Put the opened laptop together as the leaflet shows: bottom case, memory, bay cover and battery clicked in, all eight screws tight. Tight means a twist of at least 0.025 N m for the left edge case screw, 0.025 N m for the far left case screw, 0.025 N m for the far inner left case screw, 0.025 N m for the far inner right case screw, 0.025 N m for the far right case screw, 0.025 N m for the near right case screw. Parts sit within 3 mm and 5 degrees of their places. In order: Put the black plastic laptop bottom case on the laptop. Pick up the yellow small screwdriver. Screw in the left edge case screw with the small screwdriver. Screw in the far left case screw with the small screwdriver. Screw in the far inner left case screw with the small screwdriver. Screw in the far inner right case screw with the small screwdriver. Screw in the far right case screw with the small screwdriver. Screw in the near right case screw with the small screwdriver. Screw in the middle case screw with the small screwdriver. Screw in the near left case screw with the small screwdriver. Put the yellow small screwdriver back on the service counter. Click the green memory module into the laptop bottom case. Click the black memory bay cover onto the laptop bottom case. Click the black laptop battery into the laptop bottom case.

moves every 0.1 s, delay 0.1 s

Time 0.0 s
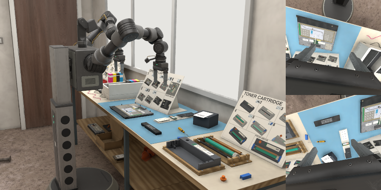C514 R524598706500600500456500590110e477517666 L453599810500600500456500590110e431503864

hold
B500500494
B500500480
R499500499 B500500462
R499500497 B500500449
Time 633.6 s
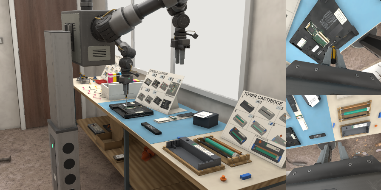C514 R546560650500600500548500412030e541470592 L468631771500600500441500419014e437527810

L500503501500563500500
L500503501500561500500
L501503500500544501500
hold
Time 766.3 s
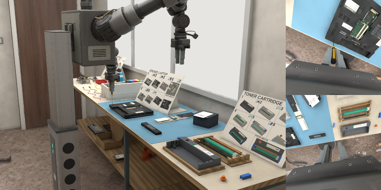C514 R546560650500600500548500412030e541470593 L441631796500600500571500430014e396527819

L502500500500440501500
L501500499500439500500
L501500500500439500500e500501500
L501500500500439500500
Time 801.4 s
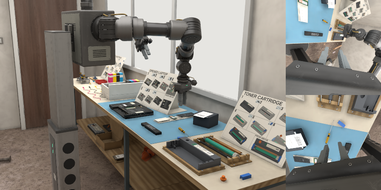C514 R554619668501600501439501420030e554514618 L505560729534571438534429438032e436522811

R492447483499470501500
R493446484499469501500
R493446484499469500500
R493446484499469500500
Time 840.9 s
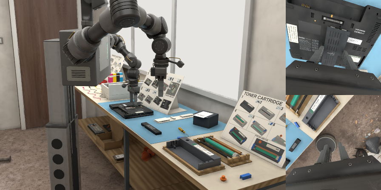C514 R517585577500600500490500401030e481495531 L480653789500600500456500590061e445541817

hold
L500500499500499500500
hold
hold
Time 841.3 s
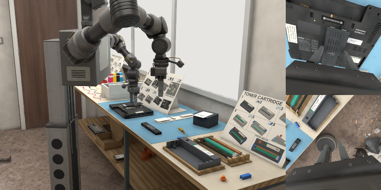C514 R517585577500600500490500401030e481495531 L480654789500600500456500590061e445541817

hold
L500503500
L500507500
L500509500
L501509500
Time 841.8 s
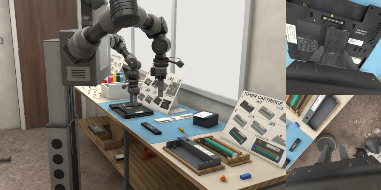C514 R517585576500600500490500401030e481495531 L480655789500600500456500590061e447542817

L500509500
L500508500
L499505500
hold
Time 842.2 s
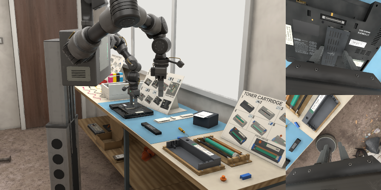C514 R517585576500600500490500401030e481495531 L480659789500600500456500590061e449543817

hold
L500500500500499500510
L501500500500499500505
L501496500
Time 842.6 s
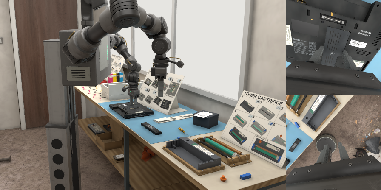C514 R517585576500600500490500401030e481495531 L480659789500600500455500589066e450543817

L500492500
L499493499
L498497499
hold
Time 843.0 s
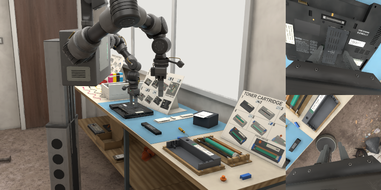C514 R517585577500600500490500401030e481495531 L480657789500600500455500589066e448542817

hold
L500500499500500500460
L500500499500500500460
L500500500500500500460
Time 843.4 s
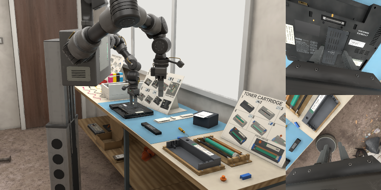C514 R517585577500600500490500401030e481495531 L480657789500600500455500589053e448542817

L499500500500500500474
hold
hold
hold
L500502500
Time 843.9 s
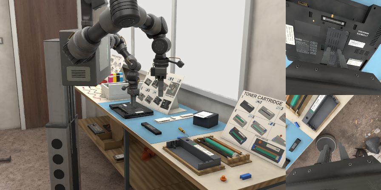C514 R517585576500600500490500401030e481495531 L480657789500600500455500589020e448542817

L500504500
L500505500
L501505500
L501505500
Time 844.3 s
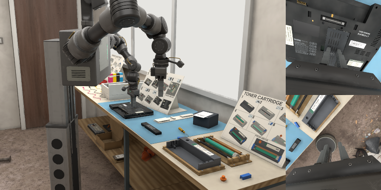C514 R517585576500600500490500401030e481495531 L480659789500600500455500589020e449543817

L500505500
L500506500
L500508500
L500510500
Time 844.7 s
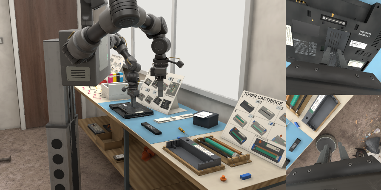C514 R517585576500600500490500401030e481495531 L480659789500600501455500589020e450543817

L500511500
hold
hold
hold
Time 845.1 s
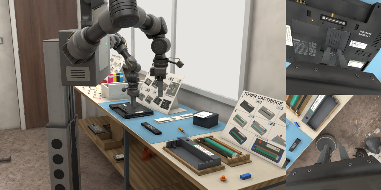C514 R517585576500600500490500401030e481495531 L480660789501600501455500589020e450543817

L500507500
L501502500499501500538
L505495497499502500500
L512488493500504500500
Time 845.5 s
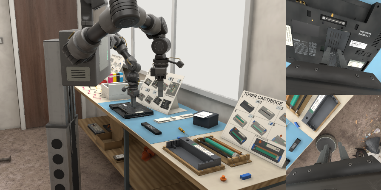C514 R517585576500600500490500401030e481495531 L480659789500600500456500590020e450543817

L519483487500508500500
L526482481500511500500
L535485475500514500500
L541490473500516500500
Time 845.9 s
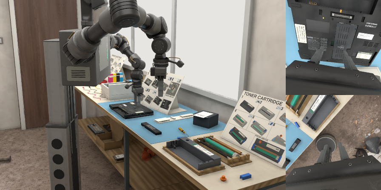C514 R517585576500600500490500401030e481495531 L489653783500600500466500594058e453543816

L546494470500518500500
L546497469501518501500
L545497466501519500500
L542497464500520500500
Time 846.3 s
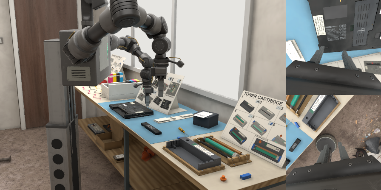C514 R517585577500600500490500401030e481495531 L507651771500600500491500600058e472546811

L538497461500521500500
L534497458500522500500
L528497454500522500500e544500468
L521497451500523500500
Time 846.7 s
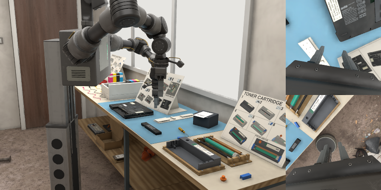C514 R517585577500600500490500401030e481495531 L522649755500600500521500598058e491549800

L512496448500523500500
L503497447500523500500
L495497446500522500500
L489497446500521500500
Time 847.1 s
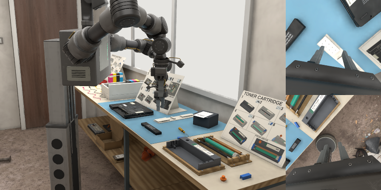C514 R517585576500600500490500401030e481495531 L526648734500600500551500586058e507550786

L485497446500520500500e529503458
L481498447500520500500e527504456
L479498449500519500500e525503452
L478499450500519500500
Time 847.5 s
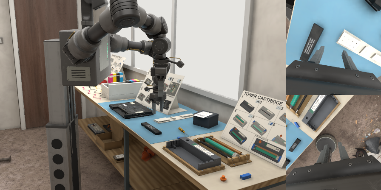C514 R517585576500600500490500401030e481495531 L520647712500600500573500568058e518551769

L480504455500517500500
L481510460500515500500
L486515470500511500500
L490517478499508500500
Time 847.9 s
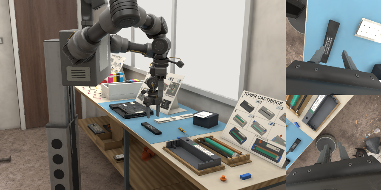C514 R517585576500600500490500401030e481495531 L512650694500600501587500549058e526555749

L494519487
L497518493500502500500
L499514498
L499509499
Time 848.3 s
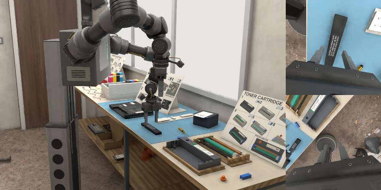C514 R517585577500600500490500401030e481495531 L510657689500600500590500544058e526562742

hold
hold
hold
L500507501
L500513501
